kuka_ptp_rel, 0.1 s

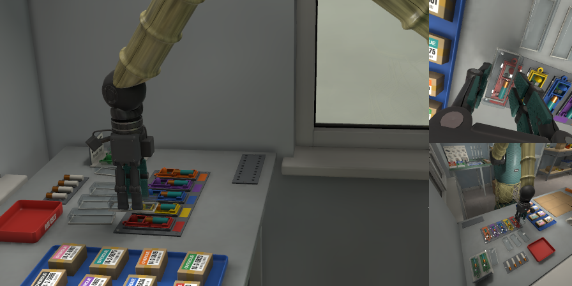R joints 132 -10 -7 96 20 -38 154, 795 -202 83, 0 0 -100, 21 -98 0, 42. Torso joints 509. Base. Camera 188 883 655, 34 -87 -35, -94 -35 -4

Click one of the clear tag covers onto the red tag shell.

PTP_REL {A1 -0.37, A2 0.70, A3 -0.31, A4 1.18, A5 1.03, A6 1.75, A7 -1.16}
GRIP(29.4)
SET_torso({t1 1.0})
